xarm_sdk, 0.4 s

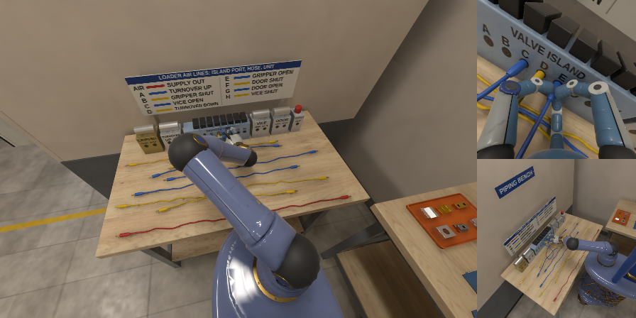R 670 62 64, 91 22 -34, 21 -97 -8, 6, tips 0 -13 134, 5 3 128, -13 8 134. Base. Head -12 52. Camera 15 136 711, 60 -13 -79, -21 -98 0
arm.set_servo_cartesian([669.9, 61.6, 63.7, -166.3, -69.3, -0.9])
arm.set_gripper_position(38)
arm.move_thumb(0.0, -12.7, 133.7)
arm.move_index(4.9, 3.0, 127.5)
arm.move_middle(-12.8, 8.2, 133.9)
base.move(0.0, 0.0, 0.0)
head.move(-12.0, 51.9)

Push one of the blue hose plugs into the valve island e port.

arm.set_servo_cartesian([663.3, 60.8, 64.5, -166.5, -69.1, -0.7])
arm.set_gripper_position(49)
arm.move_thumb(0.0, -13.8, 133.8)
arm.move_index(5.9, 3.9, 128.0)
arm.move_middle(-13.7, 8.2, 134.0)
base.move(-0.1, 0.0, 0.0)
